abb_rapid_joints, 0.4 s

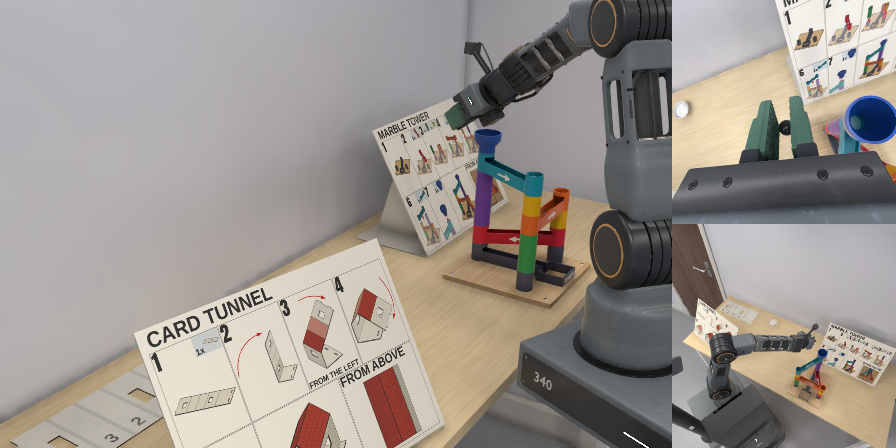R joints 109 11 107 59 26 105, -47 -533 339, 13 -77 -63, -99 -17 0, 15. Torso joints 522. Base. Camera 1011 681 765, -50 -78 -38, -84 54 0
MoveAbsJ [108.8,11.4,107.2,59.1,25.6,104.9], vmax, fine, tool0;
g_MoveTo 14.7;
Set_torso [522.4];
Set_base [0.0,0.0,0.0];

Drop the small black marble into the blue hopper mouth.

MoveAbsJ [119.2,15.2,102.3,58.3,32.7,100.8], vmax, fine, tool0;
g_MoveTo 10.4;
